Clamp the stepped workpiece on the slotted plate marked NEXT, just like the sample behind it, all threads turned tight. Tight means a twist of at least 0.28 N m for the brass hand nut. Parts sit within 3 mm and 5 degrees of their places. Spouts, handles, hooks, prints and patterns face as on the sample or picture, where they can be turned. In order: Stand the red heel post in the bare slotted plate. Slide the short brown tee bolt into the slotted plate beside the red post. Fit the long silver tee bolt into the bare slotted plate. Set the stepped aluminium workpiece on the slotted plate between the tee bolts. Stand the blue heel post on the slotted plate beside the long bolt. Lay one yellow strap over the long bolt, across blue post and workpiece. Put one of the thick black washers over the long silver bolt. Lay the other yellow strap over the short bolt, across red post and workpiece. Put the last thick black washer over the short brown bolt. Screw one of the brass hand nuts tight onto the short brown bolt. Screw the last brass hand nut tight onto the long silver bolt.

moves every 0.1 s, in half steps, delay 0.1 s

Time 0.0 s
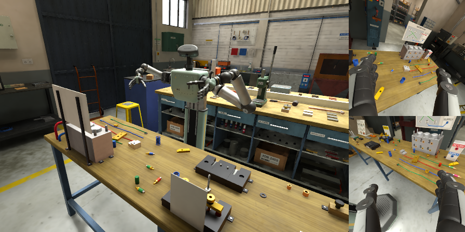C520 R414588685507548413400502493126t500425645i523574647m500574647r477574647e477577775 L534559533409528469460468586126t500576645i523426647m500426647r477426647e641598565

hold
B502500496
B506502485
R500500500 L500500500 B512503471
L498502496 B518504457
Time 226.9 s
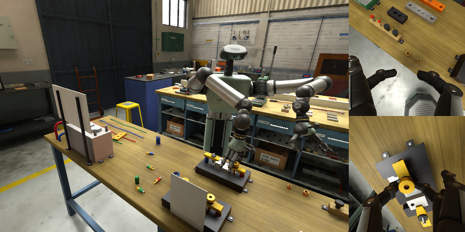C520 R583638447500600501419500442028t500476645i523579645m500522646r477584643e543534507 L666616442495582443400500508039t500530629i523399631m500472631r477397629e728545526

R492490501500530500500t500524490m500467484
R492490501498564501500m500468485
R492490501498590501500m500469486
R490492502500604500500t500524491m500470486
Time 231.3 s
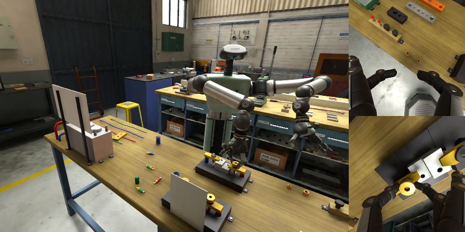C520 R582638446499600500466500594027t500477644i523594636m500522646r477593637e539545503 L666616442495582443400500509039t500530629i523399631m500472631r477397629e728545526

R507496506501538497500t500528487i500493504m500458477
Ri500493504m500459477r500496502
R516496507499502498500t500524490i500493504m500464481r500496502
Rt500520491i500493504m500469484r500496502
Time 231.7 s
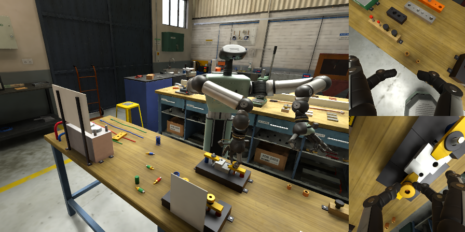C520 R581638446499600501489499599022t500479643i523585641m500519645r477587641e539545503 L665616442495582443400500509039t500530629i523399631m500472631r477397629e728545526

Rt500518493i500494503m500471487r500495503
R517498506499504498500t500516494m500474489r500495502
R517498506499532498500i500497501m500475489r500496502e513502499
R517498506501556497500t500515494m500476489e513504499
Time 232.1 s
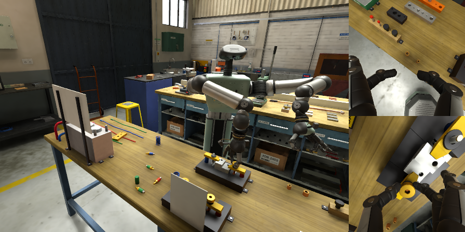C520 R581638447499600500495500600023t500479644i523579645m500520646r477581644e539545503 L666615442495582443400500509039t500530629i523399631m500472631r477397629e728545526

R519498503500542496500t500515495m500477490r500497501e510506498
R522496502498516496500t500512495m500479491
R523496499t500510496m500481492
Rt500509497m500483493
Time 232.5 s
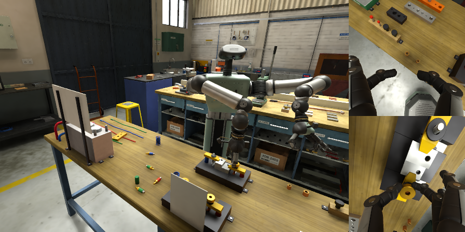C520 R580638447499600501520499598018t500481643i523577645m500517645r477578645e538545503 L665615442495582443400500509039t500530629i523399631m500472631r477397629e728545526

R523496499498504496500t500508497m500485494
R523496499498532496500t500507498e514502498
R523496499499556498500m500485495e515502500
R521496498499542498500t500510496m500482493
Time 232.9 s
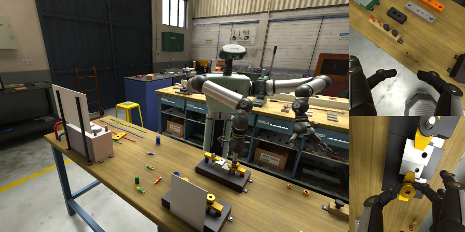C520 R581638447499600501535499593022t500480644i523577645m500520645r477578645e538545503 L665615442495582443400500509039t500530629i523399631m500472631r477397629e728545526

R516498498499516498500t500512495m500478491
R516498496t500513495m500477491
Rt500514495m500476490
R516498496497500497500t500511496m500481493
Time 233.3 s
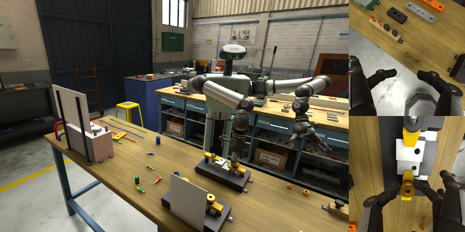C520 R581638448499600502547499588024t500479644i523577645m500521646r477578645e539545503 L666615442495582443400500509039t500530629i523399631m500472631r477397629e728545526

Rt500504499m500493498
Rt500499500m500500501
Rm500499500
Rt500500499m500499499
